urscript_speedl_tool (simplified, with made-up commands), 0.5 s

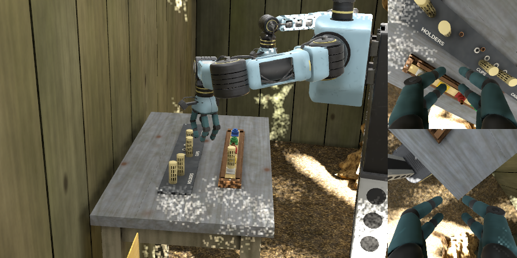R 291 555 2069, 0 100 0, -66 0 75, 34, tips 18 -25 131, 19 25 131, -19 25 131, -19 -26 131. L 41 614 1605, 0 100 0, -48 0 88, 22, tips 19 19 131, 19 -19 131, -19 -19 131, -19 19 131. Base. Camera 734, 0 35 94, 100 -1 0

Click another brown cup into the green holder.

right: speedl(in_tool([0.000, 0.000, 0.000, 0.00, 0.00, 0.00]), a=5)
right: rq_move(175)
right: set_thumb([0.000, 0.000, 0.000])
right: set_index([0.000, 0.000, 0.000])
right: set_middle([0.000, 0.000, 0.000])
right: set_ring([0.000, 0.000, 0.000])
left: speedl(in_tool([0.081, 0.045, 0.012, 0.00, 0.00, -0.69]), a=5)
left: rq_move(204)
left: set_thumb([0.000, 0.000, 0.000])
left: set_index([0.000, 0.000, 0.000])
left: set_middle([0.000, 0.000, 0.000])
left: set_ring([0.000, 0.000, 0.000])
set_base([0.000, 0.000, 0.000])
